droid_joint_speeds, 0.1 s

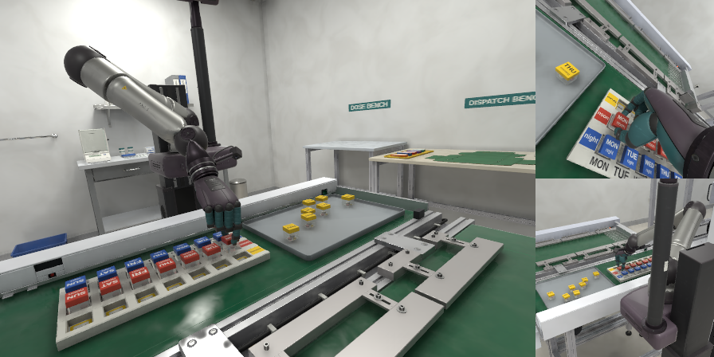R joints 61 64 59 109 -113 29 66, 562 -104 47, 0 0 -100, 100 1 0, 14, tips 16 26 124, 15 65 125, 7 45 63, -10 43 55, -22 42 50. Torso joints 750. Base. Camera 1067 -345 286, -80 56 -21, 59 81 -8

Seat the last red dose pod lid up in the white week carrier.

[0.00, 0.07, -0.02, 0.00, -0.11, 0.02, 0.06, 1.00, 0.000, 0.000, 0.000, 0.000, 0.000, 0.000, 0.000, 0.000, 0.000, 0.000, 0.000, 0.000, 0.000, 0.000, 0.000, 0.000, 0.000, 0.000, 0.00]
